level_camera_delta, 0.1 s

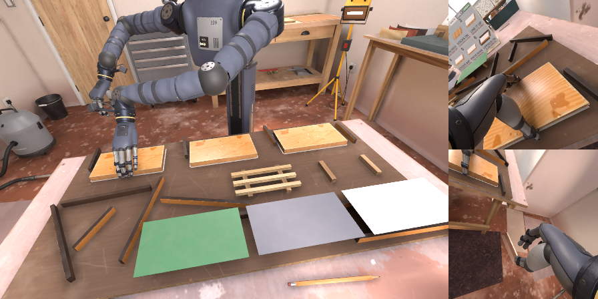R -556 418 838, 0 100 0, -43 0 -90, 23, tips 15 28 125, 24 66 126, 6 65 126, -10 40 66, -22 39 60. L -369 458 526, -8 100 -4, -13 3 99, 96, tips 15 19 120, 21 -113 121, 5 -111 124, -12 -111 119, -28 -102 104. Base. Camera 482, -4 63 78, 100 6 0

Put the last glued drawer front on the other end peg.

R500498500500500500499t500500500m500500500r500500499l500500500 L500501501501500500500t497484504i500518505m500510501r500508502l500499500 B500500500
